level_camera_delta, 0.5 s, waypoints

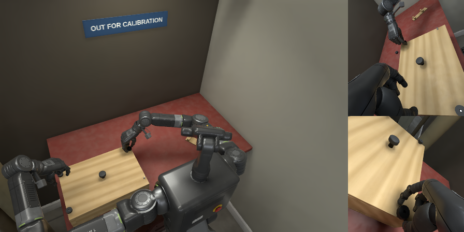R -170 1066 809, 0 100 1, -91 0 -41, 12, tips 0 27 124, 30 64 125, 7 45 70, -10 43 61, -21 41 56. L -419 923 516, 0 100 0, -59 0 -81, 28, tips 15 -17 124, 15 -77 126, 7 -43 74, -10 -40 66, -22 -39 60. Base. Camera 2026, 6 69 72, 100 -9 0

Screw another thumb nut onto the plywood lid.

R500500500500500500488t510514500i494485497m500500500l501500499 L500500500500500500501t500500500i500500500m500500500r500500500l500500500 B500500500
